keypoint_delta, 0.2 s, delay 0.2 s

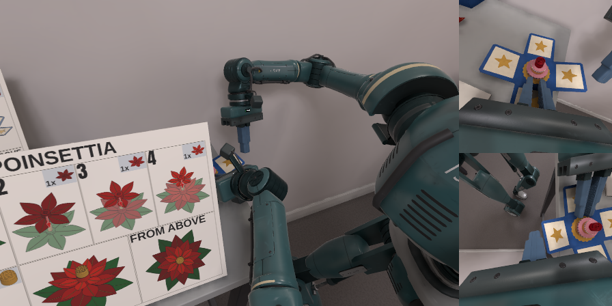R 90 496 597, 18 89 -43, -80 -12 -58, 0. L 14 523 496, -47 61 64, 81 0 59, 13. Base. Camera 539, 6 65 75, 100 -10 0

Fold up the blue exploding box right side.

R496518498503501502496500497 L500503500500501498500501498 B500500500
